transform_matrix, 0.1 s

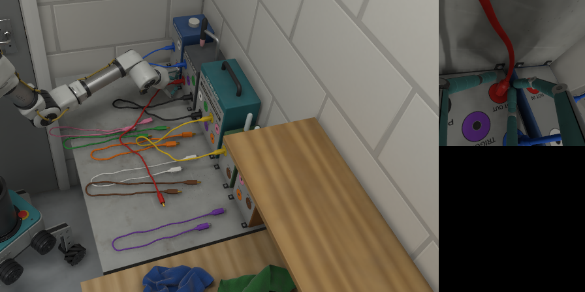R 758 -279 62, 78 12 -62, 42 64 65, 22, tips 0 -36 199, 8 4 200, -7 4 199. Base. Camera -438 -1157 1372, 59 30 -75, 58 -81 13
matrix: -0.471 0.418 0.776 0.758 0.760 0.639 0.117 -0.279 -0.447 0.646 -0.619 0.062; gripper: 0.022; thumb: 0.000 -0.036 0.199; index: 0.008 0.004 0.200; middle: -0.007 0.004 0.199
base: 0.000 0.000 0.000

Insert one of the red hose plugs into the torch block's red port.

matrix: -0.471 0.418 0.777 0.748 0.760 0.639 0.117 -0.271 -0.447 0.646 -0.619 0.063; thumb: 0.000 -0.036 0.200; index: 0.007 0.004 0.200; middle: -0.007 0.005 0.200
